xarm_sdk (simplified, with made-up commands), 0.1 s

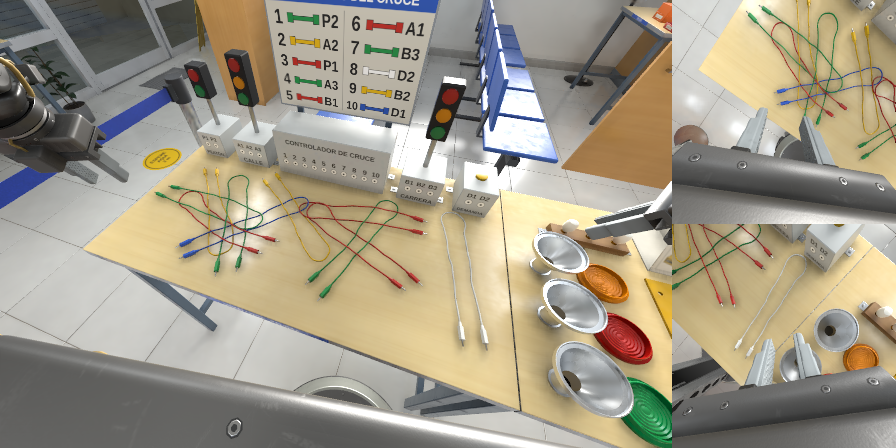R 441 -374 262, 30 30 -91, 71 -71 0, 26. L 401 473 288, 30 8 -95, 24 -97 -1, 43. Base. Camera 125 13 582, 62 10 -78, 16 -99 0
right.set_servo_cartesian([441.1, -374.1, 261.8, 179.9, -24.9, 45.0])
right.set_gripper_position(200)
left.set_servo_cartesian([400.8, 472.6, 287.8, -179.6, -17.9, 14.0])
left.set_gripper_position(332)
base.move(0.0, 0.0, 0.0)

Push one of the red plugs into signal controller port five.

right.set_servo_cartesian([441.3, -374.3, 262.0, 179.9, -24.9, 45.2])
left.set_servo_cartesian([406.1, 462.8, 278.5, -179.9, -20.4, -6.4])
left.set_gripper_position(286)
